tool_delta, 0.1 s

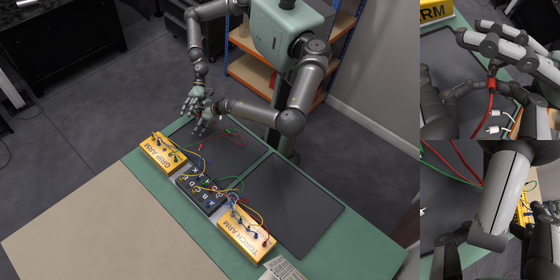R -90 1193 1019, -13 59 -80, -55 -71 -43, 7, tips 0 -14 128, 23 78 145, 0 10 131, -23 77 145. L -81 1189 1019, -61 71 37, 9 -39 91, 11, tips 0 18 129, 23 -102 129, 0 -11 131, -23 -100 132. Base. Camera 1271, -1 81 59, 100 1 0

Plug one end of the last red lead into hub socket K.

R500500500500500500493t500508495i500500500m500486492r500500500 L500500500500500500489t500498498i500501501m500505497r500497497 B500500500
